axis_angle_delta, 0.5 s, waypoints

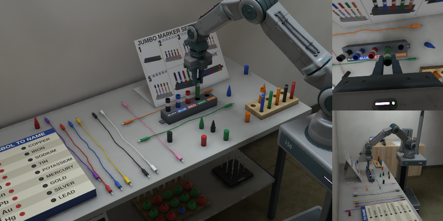R 256 -552 129, 0 1 -100, -99 -12 0, 19. Base. Camera 1008 775 1055, -34 -74 -58, -90 43 -2

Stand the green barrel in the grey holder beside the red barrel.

position: 0.0 0.1 -2.7; gripper: 0.0
base: 0.0 0.0 0.0
